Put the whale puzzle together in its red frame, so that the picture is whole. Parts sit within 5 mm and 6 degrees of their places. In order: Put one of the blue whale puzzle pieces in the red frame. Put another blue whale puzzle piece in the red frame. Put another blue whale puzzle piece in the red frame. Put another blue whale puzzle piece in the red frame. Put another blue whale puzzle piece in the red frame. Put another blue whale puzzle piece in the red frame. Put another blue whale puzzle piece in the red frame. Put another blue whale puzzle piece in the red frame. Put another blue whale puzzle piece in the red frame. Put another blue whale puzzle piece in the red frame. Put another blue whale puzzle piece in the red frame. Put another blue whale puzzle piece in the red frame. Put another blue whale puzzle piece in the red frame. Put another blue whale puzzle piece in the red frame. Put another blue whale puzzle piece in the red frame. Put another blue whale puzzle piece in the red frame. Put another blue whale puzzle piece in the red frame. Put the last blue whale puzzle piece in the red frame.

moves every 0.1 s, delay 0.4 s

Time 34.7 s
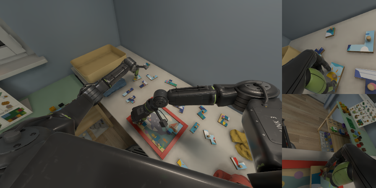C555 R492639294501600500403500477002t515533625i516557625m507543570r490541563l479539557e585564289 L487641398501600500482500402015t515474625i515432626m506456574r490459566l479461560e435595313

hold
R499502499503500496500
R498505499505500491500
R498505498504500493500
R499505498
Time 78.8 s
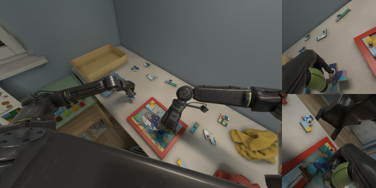C554 R537637287497600504449502414014t515526624i515568626m507544574r490541566l478539559e606557274 L478634346500600500440500420001t515466625i516443625m506456571r490459563l479461557e392587297

R558499510499520500500e514496470 L525499499500535500500
R559499511499520499500e510499476 L523499497500535500500
R559499510499520499500e508500479 L521500495500536500500
R558498511499520500500e505500484 L519498494500536499500
R557498510499520500500e503502490 L517498491500535499500
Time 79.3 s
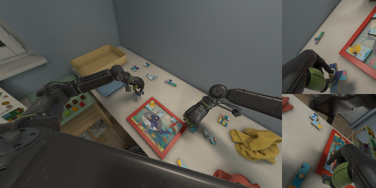C555 R569637292499600502421501439014t515526624i515568626m507544574r490541566l478539559e621556252 L492632348500600500406500467001t515466625i516443625m506457571r490459563l479461557e402585307

R557499510499520500500e501502497 L515498490500535500500
R558500510499520499500e499506504 L513500488500535500500
R555501510499519499500e497508509 L512499486500535500500
R548505509499517500500e494511516 L510499484500535500500
R531512506500511499500e494513516 L507500481500535500500
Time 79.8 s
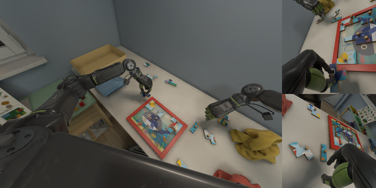C554 R600636298500600500404500472014t515526624i515568626m507544574r490541566l478539559e624555242 L504631346501600500405501531001t515466625i516443625m506457571r490459563l479461557e419584316

R513514503500505499500e494512513 L506498480500534500500
R502510500500502499500e496506506 L504499478500534500500
L503499476500535500500
R499499499 L501499474500535500500e522495501
L499498472500535500500e518487504
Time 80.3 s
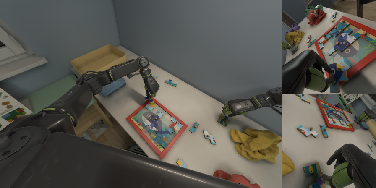C555 R627640302499600498400499504014t515526624i515568626m507544574r490541566l478539559e622560246 L510632338500600499444501583001t515466625i516443625m506457571r490459563l479461557e437583320

L497499470500534500500e515483505
L496501470500533500500e514482504
L496508475500527500500e513492501
L496513482500519500500e510501498
L497516489499510500500
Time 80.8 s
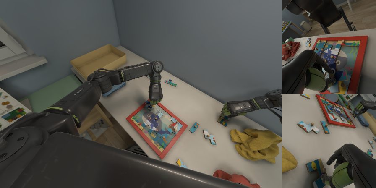C555 R628643303500600498400500505014t515526624i515568626m507544574r490541566l478539559e621561247 L511632325500600499505501600001t515466625i516443625m506457571r490459563l479461557e449579322

L498514495
L499509499
hold
hold
hold
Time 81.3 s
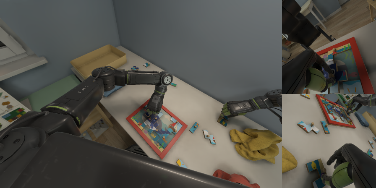C554 R628643303500600498400500505014t515526624i515568626m507544574r490541566l478539559e621562248 L510637314500600499547501588001t515466625i516443625m506457571r490459563l479461557e454576322

hold
hold
R498497499 L498499500
R497497499
L498499499
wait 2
L498501498503500500500
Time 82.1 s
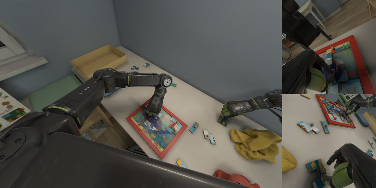C554 R627643303500600498400500505014t515526624i515568626m507544574r490541566l478539559e621561247 L510640314500600499546501589001t515466625i516443625m506457571r490459563l479461557e454577321

L498503497505500501500
L498503497504500501500
L499503499
L499504499
L500505499500499500500
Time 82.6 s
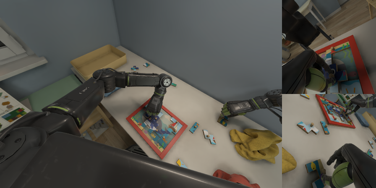C554 R627643303500600498400500505014t515526624i515568626m507544574r490541566l478539559e621561247 L509640314499600501546500589001t515466625i516443625m506457571r490459563l479461557e454577321

L500505500
L499505500500499500500
L499503500
hold
hold
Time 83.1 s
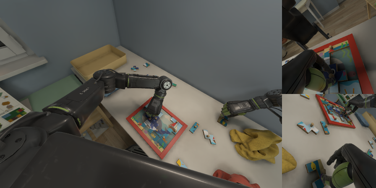C554 R627643303500600498400500505014t515526624i515568626m507544574r490541566l478539559e621561247 L509643313498600504546497589001t515466625i516443625m506457571r490459563l479461557e454578321

R499503500t500505500i500494500 L499499499t501497499i500502500m500500499l500500499
R500508501500499500500 Lt500499500i500501500l500500499
R500510500i500494500 Lt500501500i500499500m500500501l500500501
R499509500t500504500i501494500 L499499500t500503500i500497500m500500501l500500501
R498506499t500504500i501494500 Lt500505500i499495500
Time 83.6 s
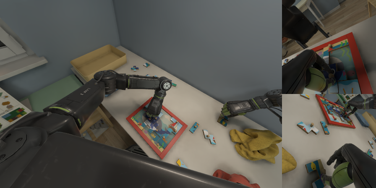C554 R627643303500600498400500505014t515526624i515568626m507544574r490541566l478539559e622561247 L509644314498600504545497589001t515466625i516443625m506457571r490459563l479461557e455579321

Ri501494500 L499497499t500508500i499490500m500500501r500500501
R499498499t500504500i501494500 L499487499t500506500i499492500m500500502r500500502l501500501
R499496499t500502499i500496498 L497477501500498500500t500503500
R499485499m500500498r500500498l501500499 L487475508500489500500l501500501
R499471499i500497498m500500497l501500498 L476479515500479500500m500500501r500501501l500500501e465488507
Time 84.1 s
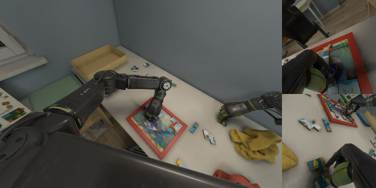C555 R627648303500600498400500504003t515533624i516559626m507544574r490541566l478539559e620565250 L509644314498600504545497589005t515469625i516440626m506456572r490459563l478461558e455579321

R498454499i500498499r500500497 L468484521500471499500
R498444498m500500498l500500498e508475487 L465488524499467499500
R498442498e506475488 L464491524499466499500
R497447498e503480490 L464491524500466500500
R489461499500497501500e501486493 L464491525500466500500
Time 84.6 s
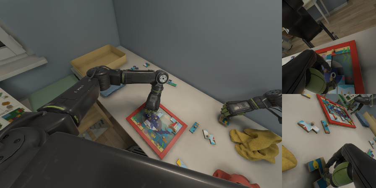C554 R627642303500600498400500505002t515533624i516556625m507544573r490541565l479539558e621561247 L504635317497600504530497595014t515474625i515433626m506456574r490459565l479461559e446575323

R478478501500493501500 L464491525500467500500
R461493502500487500500 L463492524500467499500
R446501503500482500500 L464491525500467499500
R439506502500480500500e496499513 L464491525500466499500
R439509500500480500500e494499517 L464491524500466500500
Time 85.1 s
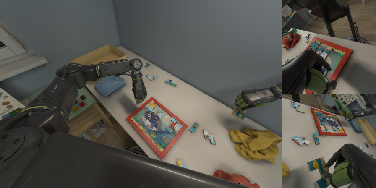C554 R626615303500600499400500503002t515533624i516557625m507544571r490540563l479539557e625550240 L486629331497600502469498595015t515474625i515433626m506456574r490460566l478461559e419572321

R439509498500480500500e492499521 L464491524500467500500e468490480
R439510495500480500500e491501524 L465491524501467500500e471490480
R439508494500479500500e489501527 L465489525501467500500e474490479
R440510491500479500500e486503530 L464491524501466500500e477491480
R440510490500479501500e483504532 L464491524501466500500
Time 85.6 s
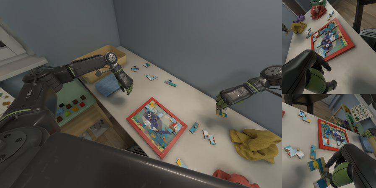C554 R600617305500600499404500472002t515533624i516557625m507544571r490540563l479539557e624549244 L468625344498600499418499558015t515474625i515433626m506456574r490460566l478461559e398569311

R441510488500480501500e479504535 L465490524501467500500
R441509486500480501500e476505535 L465490524501467500500
R442509484500480500500e473506536 L465490524501466500500
R443510481500479500500e468506537 L466491523501466500500
R443509480500479501500 L466489524501466500500
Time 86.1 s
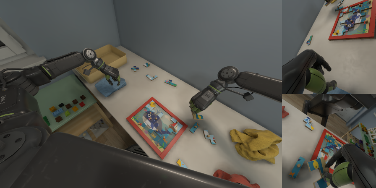C555 R567622302501600499422500437002t515533624i516557625m507544571r490540563l479539557e617550259 L449620358499600498400499498015t515474625i515433626m506456574r490460566l478461559e384563300

R445510479500480501500 L466490524501466500500
R445510477500480501500e454511533 L467490524501467501500
R446510475500480500500t501503500i500498500e449510531 L470491521501470501500
R450511475500481500500e448512526 L475492518501474500500
R461516479500485501500e456514518 L479494514501478500500
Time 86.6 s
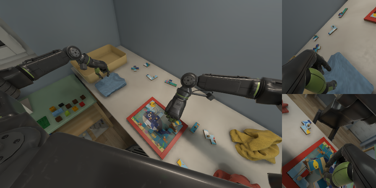C555 R536627294501600499452499412002t515533624i516557625m507544571r490540563l479539557e602552279 L430615372500600499420499440015t515474625i515433626m506456574r490460566l478461559e378559293

R474518485500490501500t501504499i501496499 L483492512501482501500
R488517491 L491495507500489501500
R497514497
R501508499 L501498499
hold
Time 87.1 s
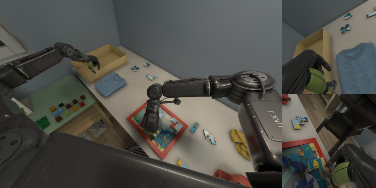C555 R509634282501600499485499401002t515533625i516557626m507544571r490540563l479539557e577559294 L415612383501600500461500408015t515474625i515433626m506456574r490460566l478461559e377557291

hold
hold
hold
hold
R502500500 L502498498
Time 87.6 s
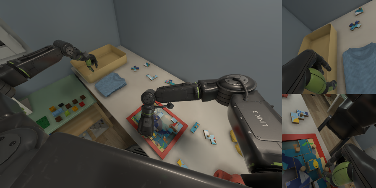C555 R505640280500600499488499401001t516534624i516557626m507544571r490540563l479539557e572563295 L412610385500600500470500405015t515474625i515433626m506456574r490460566l478461559e377557292

R503500500 L503498498
hold
hold
hold
R500502497501497499500
R499505496501495497500
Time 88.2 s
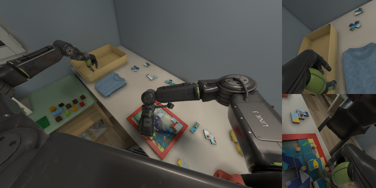C555 R506640280500600499488499401001t516534624i516557626m507544571r490540563l479539557e573563295 L412610385500600500470500405015t515474625i515433626m506456574r490460566l478461559e377557292

R499504497
hold
hold
hold
R501502499500499500500
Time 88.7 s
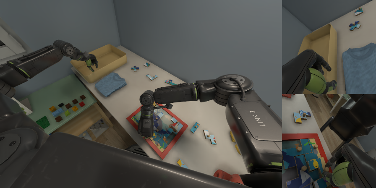C555 R505642279503600499493500400001t516534624i516557626m507544571r490540563l479539557e570563295 L412610385500600500470500405015t515474625i515433626m506456574r490460566l478461559e377557292

R500506500t499503499
R500507500
R501506499
hold
R501501499
R500500499
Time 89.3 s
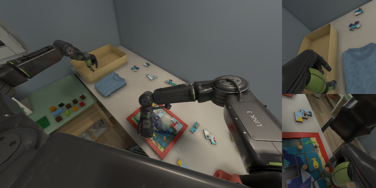C555 R505644280503600499494500400002t515534624i516557626m507544571r490540563l479539557e569565295 L412610385500600500470500405015t515474625i515433626m506456574r490460566l478461559e378557292

hold
Rt500502499i500497499
R501499499t500501500i500499500 L501499499
Rt500499500i500501500
R500498499t500497500i500504500
Rt500495500i500505500
R500499499499500500500t500491500i499511499m500500502r500500502l500500501
R501498499t500495500i499508499l500500502
R501488498t500498500i499505500m500500502e501492501
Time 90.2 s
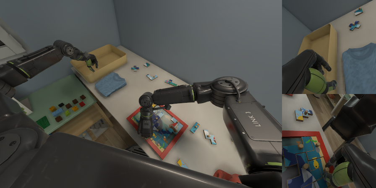C555 R506645280503600499494500400003t515533624i516557626m507544571r490540563l479539557e569566295 L412610385500600500470500405015t515474625i515433626m506456574r490460566l478461559e378557292

R504478498501502500500m500500502r500500502l500500502e506484501
R515477497501510500500e525484495
R528481496500519501500e543485487
R540486495500527501500
R547491494500531501500
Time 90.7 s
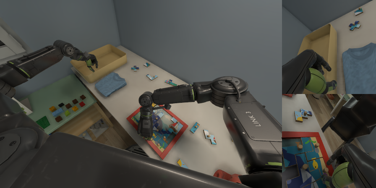C555 R505643280503600498493499400015t515526624i515567625m507544573r490540564l478539558e569565295 L413611385500600500470500405015t515474625i515433626m506456574r490460566l478461559e378557292

R549493494500533501500
R549493494500534500500e560489448
R548493494501534500500e554488441
R548494494501533500500e549490434
R549494493500533501500e541493428
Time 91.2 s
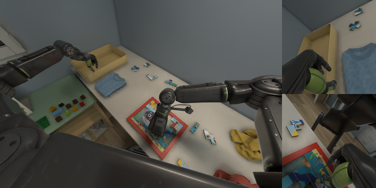C555 R521634278502600498457499410014t515526624i515568626m507544574r490540566l478539559e594557285 L413611385500600500470500405015t515474625i515433626m506456574r490460566l478461559e378557292

R548493493500533501500
R549493493501533500500
R549495494501533500500
R548495494500533500500
R546497494500532500500
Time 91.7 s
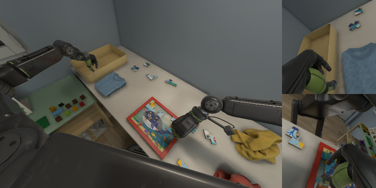C555 R546631275500600499412499452014t515526624i515568626m507544574r490540566l478539559e622552251 L412610385500600500470500405015t515474625i515433626m506456574r490460566l478461559e377557292

R537502495501525499500
R526507496500517499500
R513506498500508499500
hold
R500500500500500500500
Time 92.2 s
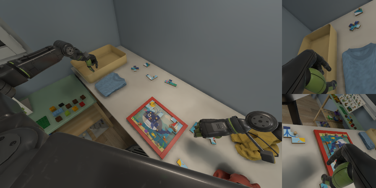C554 R571629272499600500401499511014t515526624i515568626m507544574r490540566l478539559e627553210 L412610385500600500470500405015t515474625i515433626m506456574r490460566l478461559e377557293

hold
hold
hold
R500499499
R499499499
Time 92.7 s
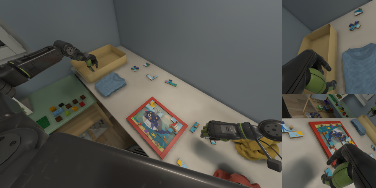C554 R578631271500600500404500527014t515526624i515568626m507544574r490540566l478539559e626554203 L412611385500600500470500405015t515474625i515433626m506456574r490460566l478461559e377557293

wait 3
B500501497
B501505490
B502512478
B503518467
B504524456
B505528447
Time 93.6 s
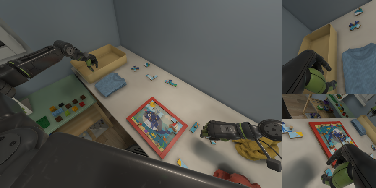C554 R578631271500600500404500527014t515526624i515568626m507544574r490540566l478539559e626554203 L412610385500600500470500405015t515474625i515433626m506456574r490460566l478461559e377557293

B506532438
B507536432
B508539426
B508540423
B509541421
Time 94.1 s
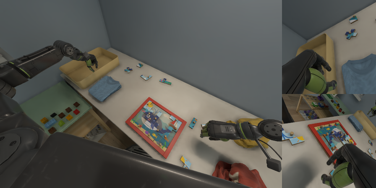C554 R578631271500600500404500527014t515526624i515568626m507544574r490540566l478539559e626554203 L412610385500600500470500405015t515474625i515433626m506456574r490460566l478461559e377557293

B509541422
B508540423
B507538427
B507535432
B507532439
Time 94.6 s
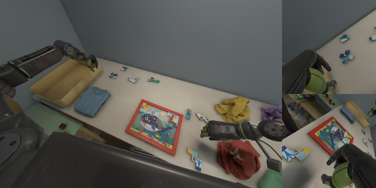C554 R578631271500600500404500527014t515526624i515568626m507544574r490540566l478539559e626554203 L412610385500600500470500405015t515474625i515433626m506456574r490460566l478461559e377557293

B505528447
B504523456
B503517466
B502512477
B501506489
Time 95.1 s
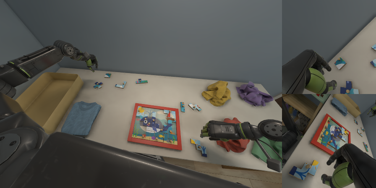C554 R578631271500600500404500527014t515526624i515568626m507544574r490540566l478539559e627554203 L412611385500600500470500405015t515474625i515433626m506456574r490460566l478461559e378557293

hold
hold
hold
hold
R499511497 L498509504
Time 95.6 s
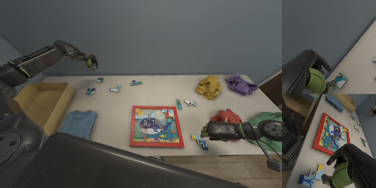C554 R578631271500600500404500527014t515526624i515568626m507544574r490540566l478539559e626554202 L413611385500600500470500405015t515474625i515433626m506456574r490460566l478461559e378557293

R499523494499500500500 L496521510
R500526495 L494533516
R500522497 L493540521501500499500
R500513498 L493545521
R500504498500499500500 L494544519
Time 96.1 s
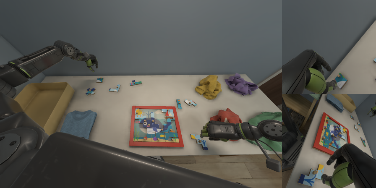C554 R578633270500600500404500527014t515526624i515568626m507544574r490540566l478539559e626554203 L412612386500600500470500405015t515474625i515433626m506456574r490460566l478461559e378557293

L496535512501499500500
L498525504
L499512500
hold
hold
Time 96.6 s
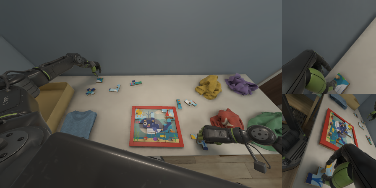C554 R577642268500600499404500526014t515526624i515568626m507544574r490540566l478539559e627554207 L408633396501600500470500405015t515474625i515433626m506456574r490460566l478461559e387567302

hold
R500499500
L499498500
R500499500
hold
L500499499
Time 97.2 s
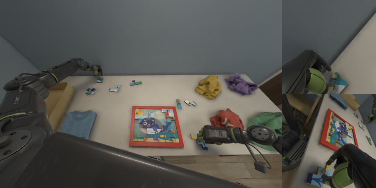C554 R578642268500600499403500526014t515526624i515568626m507544574r490540566l478539559e627554207 L408640398501600501471501404015t515474625i515433626m506456574r490460566l478461559e390571304

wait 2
L500503499t500493500i500506500
L500508499501501500500
L500511499i500506500
L501510500t500494500i501507500
L501505499t500494500i501506500
